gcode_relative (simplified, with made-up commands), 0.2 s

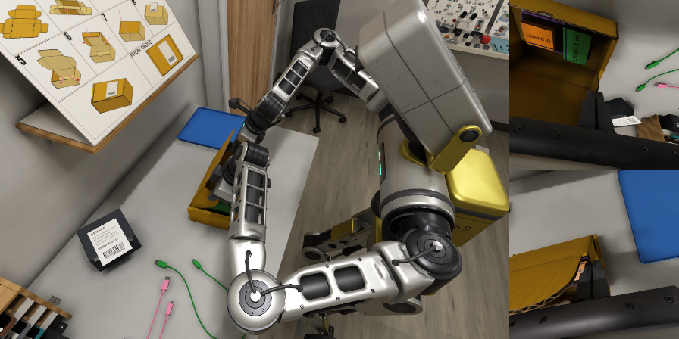R 498 -103 153, 49 0 -87, -2 -100 -1, 2. L 496 88 151, 49 1 -87, -4 100 -1, 2. Base. Camera 301 491 770, 14 -64 -75, -96 -26 5

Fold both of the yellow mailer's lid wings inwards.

T1 G91 G1 X-15.7 Y0.2 Z-18.7 A0.5 B-12.2 C-0.6 S0.0
T2 G91 G1 X-15.6 Y-0.7 Z-18.1 A-0.1 B-12.4 C0.5 S0.5
